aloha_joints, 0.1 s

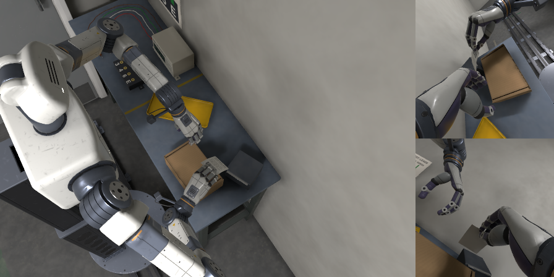R joints 36 56 -110 109 -90 -76 135, 411 -162 991, 81 34 -47, 44 18 88, 0, tips 15 43 124, 21 54 125, 3 52 125, -12 47 120, -28 50 110. L joints 60 33 -90 111 56 -56 4, 413 7 984, 2 15 -99, -23 96 14, 56, tips 15 -12 124, 21 -82 126, 4 -82 125, -13 -83 122, -27 -85 109. Torso joints 880. Base. Camera 149 -541 2230, 24 36 -90, 85 -53 2
[1.053, 0.571, -1.573, 1.942, 0.975, -0.969, 0.070, 0.58, 0.015, -0.012, 0.124, 0.021, -0.082, 0.126, 0.004, -0.082, 0.125, -0.013, -0.083, 0.122, -0.027, -0.085, 0.109, 0.629, 0.970, -1.926, 1.902, -1.570, -1.325, 2.354, 0.00, 0.015, 0.043, 0.124, 0.021, 0.054, 0.125, 0.003, 0.052, 0.125, -0.012, 0.047, 0.120, -0.028, 0.050, 0.110, 0.880, 0.000, 0.000, 0.000]

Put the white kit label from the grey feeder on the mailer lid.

[1.052, 0.571, -1.573, 1.942, 0.975, -0.969, 0.070, 0.58, 0.015, -0.011, 0.124, 0.021, -0.083, 0.125, 0.004, -0.082, 0.125, -0.013, -0.082, 0.122, -0.028, -0.085, 0.109, 0.525, 0.842, -1.892, 1.932, -1.521, -1.439, 2.152, 0.00, 0.016, 0.060, 0.117, 0.020, 0.042, 0.120, 0.004, 0.046, 0.123, -0.012, 0.046, 0.120, -0.028, 0.050, 0.110, 0.880, 0.000, 0.000, 0.000]
